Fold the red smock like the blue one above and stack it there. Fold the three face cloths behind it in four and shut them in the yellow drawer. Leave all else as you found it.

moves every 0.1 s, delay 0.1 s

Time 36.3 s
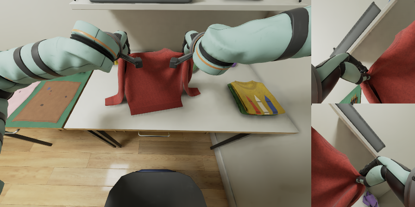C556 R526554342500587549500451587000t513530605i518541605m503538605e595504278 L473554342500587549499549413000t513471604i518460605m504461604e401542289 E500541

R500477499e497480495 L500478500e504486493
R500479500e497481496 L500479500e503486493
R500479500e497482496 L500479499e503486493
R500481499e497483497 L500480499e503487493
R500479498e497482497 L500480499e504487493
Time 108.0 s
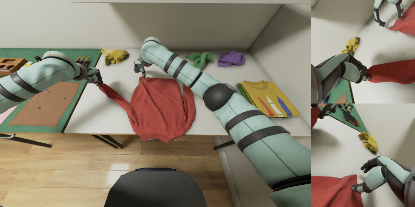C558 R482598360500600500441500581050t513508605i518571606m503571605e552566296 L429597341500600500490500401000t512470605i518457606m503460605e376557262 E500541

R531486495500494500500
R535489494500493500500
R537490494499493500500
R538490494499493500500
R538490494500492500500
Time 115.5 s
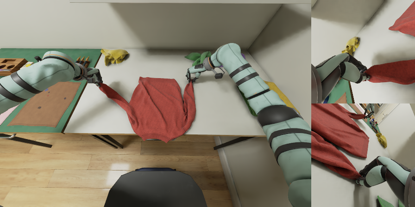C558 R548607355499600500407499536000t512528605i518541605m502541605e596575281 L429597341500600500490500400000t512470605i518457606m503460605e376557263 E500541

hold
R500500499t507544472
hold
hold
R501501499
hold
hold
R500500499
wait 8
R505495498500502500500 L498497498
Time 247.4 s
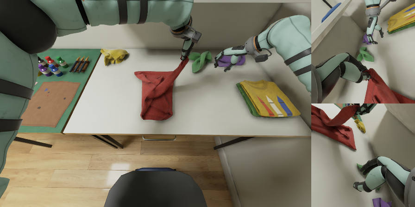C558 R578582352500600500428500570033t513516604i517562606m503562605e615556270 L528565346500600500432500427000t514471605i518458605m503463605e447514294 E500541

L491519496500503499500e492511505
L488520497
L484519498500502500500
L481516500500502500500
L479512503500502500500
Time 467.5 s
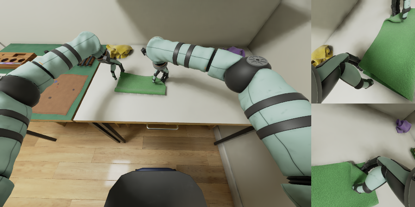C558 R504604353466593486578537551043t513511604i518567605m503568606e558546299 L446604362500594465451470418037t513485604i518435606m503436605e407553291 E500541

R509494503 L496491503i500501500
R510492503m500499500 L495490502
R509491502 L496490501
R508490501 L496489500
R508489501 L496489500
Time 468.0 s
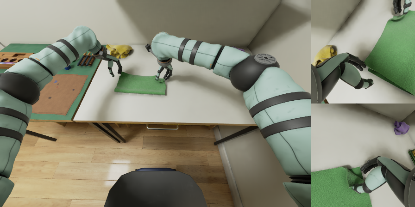C558 R508601355466593486578537551043t513511604i518567605m503568606e560545299 L444601364500594465451470418036t513485604i518436606m503436605e407551291 E500541

R508489501 L496489500
R507489502 L497489500
R507489501 L497489500
R507489501 L497489499
R507490501 L497490499
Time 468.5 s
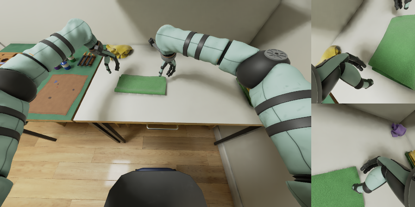C558 R512595357465593486578537551043t513511604i518567605m503568606e563542299 L441595365500594465451470418036t513485604i518436606m503436605e407549291 E500541

R506491500 L498491499
R504493500 L499493499
hold
R501498499 L500497499
R501498498
hold
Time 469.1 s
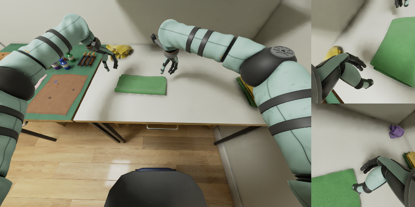C558 R514593358466593486578537551043t513511604i518567605m503568606e564540298 L440593366500594465451470418036t513485604i518436606m503436605e407547292 E500541

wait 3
L501499498
hold
L501498497
hold
hold
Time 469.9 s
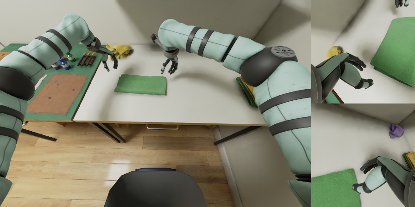C558 R514593357466593486578537551043t513511604i518567605m503568606e564540298 L440593365500594465451470418036t513485604i518436606m503436605e407547291 E500541

R507497497501498499500 L507498497501502499500t500501500i500499500m500499500
R514496494501496498500 L514497495502506498500t500504500i500496500m500496500
R519496492502494497500 L519497493503509498500
R521495492502493496500 L521497491504512498500
R523495492502492496500 L523497491504513497500
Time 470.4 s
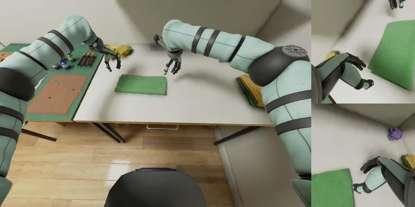C558 R519592356469594486576533556043t513511604i518567605m503568606e570539297 L445592364499595468444473421042t513487604i518433606m503433605e407548291 E500541

R524495491503492496500 L524497491504513496500
R524495491503492496500 L524498491504513497500
R524494491502492496500 L524497491504513497500e507503503
R524494491502492496500 L524497491504513497500
R524495491502492496500 L524497491505513496500
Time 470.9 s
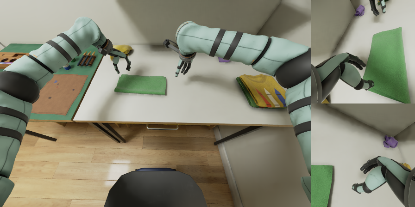C558 R532590351479597487569524569043t513511604i518567605m503568606e584537294 L458592360497597476425482437044t513489604i518432606m503432605e407550292 E500541

R524495491502493496500 L524498491505513496500
R523495491502493496500 L524498491504513497500
R523495491502492496500 L523497491504513497500
R523496491503492496500 L524498491504513497500
R521497492503492497500 L524499491504513497500
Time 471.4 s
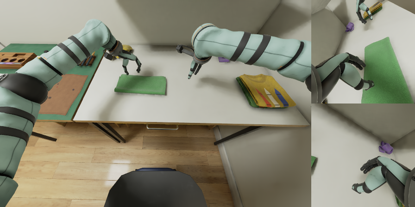C558 R545588347488599489559516579043t513511604i518567605m503568606e597536287 L471591356498599485410492457044t513489604i518432606m503432605e411553293 E500541

R520497493503492497500 L525501491504513497500
R520498494503492497500 L525503490504513498500
R519498494503491498500 L526505489503513499500
R519498493503491498500 L526506489503513499500
R518499493503492497500 L526507490504514499500
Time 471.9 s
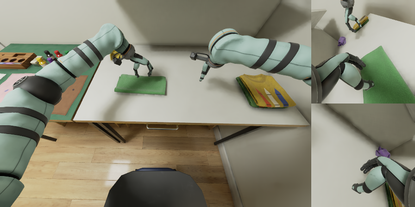C558 R557587344495600494546507589043t513511604i518567605m503568606e608537279 L485593351500600493402498481044t513489604i518432606m503432605e418557295 E500541

R517499494503492497500 L525507490504514499500
R516499494502492498500 L523506490503513499500
R514498495502494499500 L520505491502510499500
R511498496502495499500 L516504493502507500500
R506498497 L509502496501504500500
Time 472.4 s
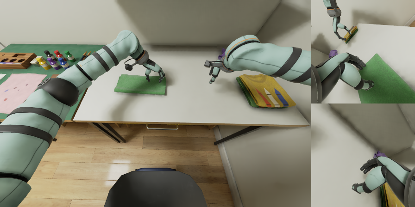C558 R567587341499600500532500595043t513511604i518567605m503568606e617537269 L500598347500600499400500506044t513489604i518432606m503432605e429561297 E500541

hold
hold
hold
hold
hold
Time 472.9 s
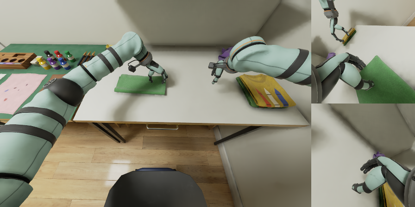C558 R568587341500600500530500595043t513511604i518567605m503568606e618537268 L501599346500600499400500508044t513489604i518432606m503432605e430561297 E500541

R498498499 L498498499
hold
L498498499
hold
hold
L499502498
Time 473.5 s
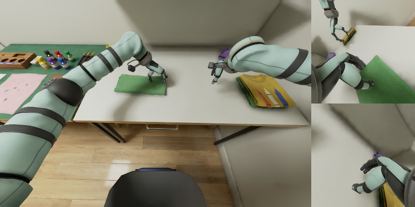C558 R568587341500600500530500595043t513511604i518567605m503568606e617537268 L501598346500600499400500508044t513489604i518432606m503432605e430561297 E500541

L499505498
L499507499
L499508499
L500509498
L500508498501500500500
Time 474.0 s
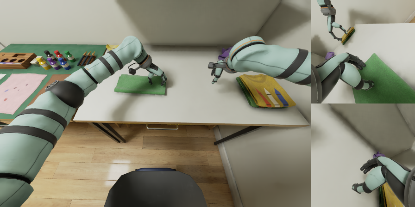C558 R568587341500600500530500595043t513511604i518567605m503568606e617537268 L501603346500600499400500508044t513489604i518432606m503432605e430564296 E500541

L499507499
L499506499
hold
hold
L499501499
Lt500501501m501500500
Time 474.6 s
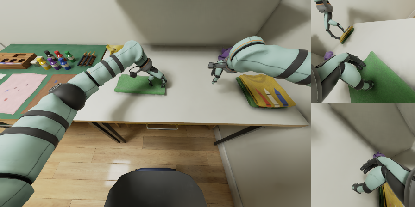C558 R568587341500600500530500595043t513511604i518567605m503568606e617537268 L501606346500600500400500509044t513489604i518432606m503432605e430565296 E500541

L499501499
L499502499
hold
L499503499
Li499499500
Lm500499501
hold
Lt500501499
Li500498500
Lt500498500i500502500m500502501
L498502499t500495500i500505500m500505500
hold
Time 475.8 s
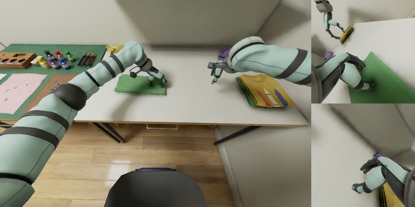C558 R568587341500600500530500595043t513511604i518567605m503568606e617537269 L501606347501600500400501509044t513490604i517433605m504433605e431566296 E500541

L498503499t500495500i500505500m500505500
Lt500495500i500505500m500505500
Li500505500m500505500
Lt500495500i500505500m500505500
Lt500495500i500505500m500504500
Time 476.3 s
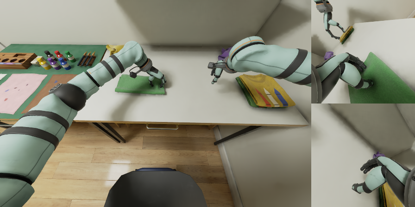C558 R568587341500600500530500595043t513511604i518567605m503568606e617537269 L501606347500600500400500508033t512486605i517439605m504440605e430566296 E500541

Li500505500m500504500
Lt500495500i500505500m500504501
Lt500494500i500506500m500504501
Li500506500m500504500
Lt501494500i500506500m500505500
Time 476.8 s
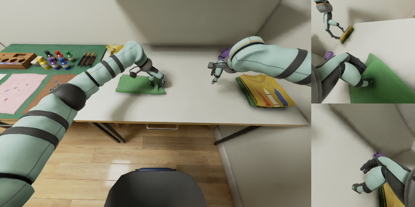C558 R568587341500600500530500595043t513511604i518567605m503568606e617537269 L501606347500600500400500508023t512482605i517446606m504446605e430566296 E500541

Lt501494500i500506500m500505500
Lt501493499i500506499m500504500
L499502499t500493499i500506499m500505500
Lt500493499i500506499m500505500
L498503499t500496500i500505500m500505500
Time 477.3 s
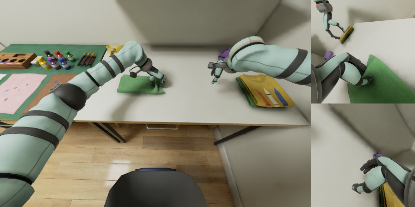C558 R568587341500600500530500595043t513511604i518567605m503568606e617537269 L501606346500600500400500508012t512477605i517453605m504451605e430566296 E500541

L498503499t500499500i500505500m500505500
Li500506499m500501500
Li500507498
Lt501487497i500507497m500504498
Lt503470489i498517492m500509496
Lt506458478i497525485m501514493
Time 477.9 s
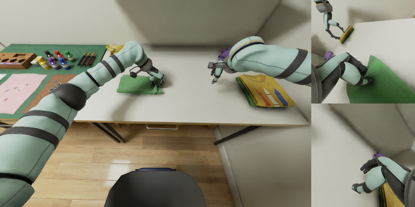C558 R568587341500600500530500595043t513511604i518567605m503568606e617537269 L501606346500600500400500508010t512478605i518457606m504454605e430566296 E500541

Lt506457475i496527483m501513493
Li496527483m502512493
Lt506459475i496528482
Lt506459475m502513492
L499503499t506458475i496529482
Lm502513493
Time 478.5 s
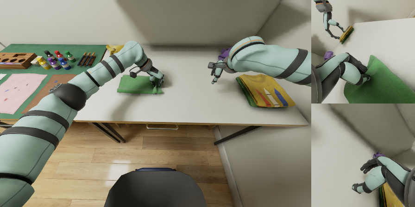C558 R568587341500600500530500595043t513511604i518567605m503568606e617537269 L501606347500600500400500508002t513473604i518458605m502458604e431566296 E500541

hold
Lt506457474i496529481m502514492
hold
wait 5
L498498499
L497496499
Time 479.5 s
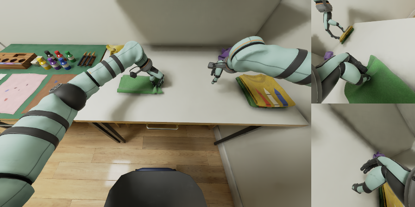C558 R568587341500600500530500595043t513511604i518567605m503568606e617537269 L501606347500600500400500508002t513473604i518459605m503458605e431566296 E500541

L497494499m501515491
L497490499i495529481
L496488498
L496487498m501515491
L497488499
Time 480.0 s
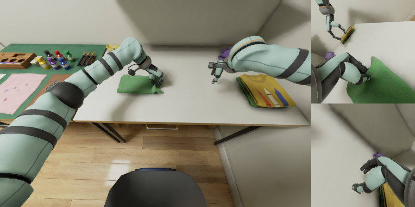C558 R568587341500600500530500595043t513511604i518567605m503568606e617537268 L500603346500600500400500508002t513473604i518459605m504458605e429564296 E500541

R499499499 L497489499t506456474
L498490499
L498491499
Lt506456473
Lm502516490
